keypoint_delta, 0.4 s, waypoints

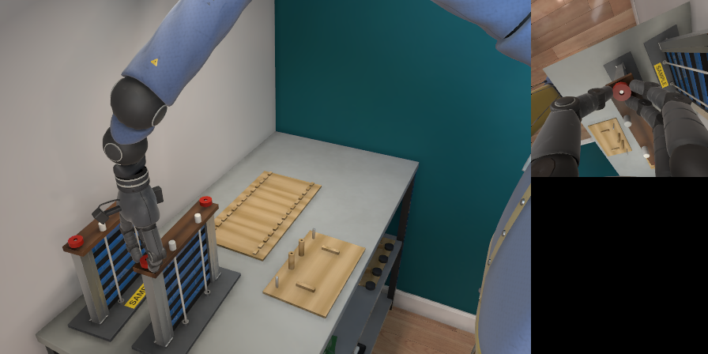R -254 633 732, 1 100 0, -59 1 80, 22, tips 0 -22 177, 15 26 178, -15 21 178. Base. Camera 907, -1 52 86, 100 2 0

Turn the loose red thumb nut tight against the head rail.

R498500498475501508520500492t500506498i500496499m500496498
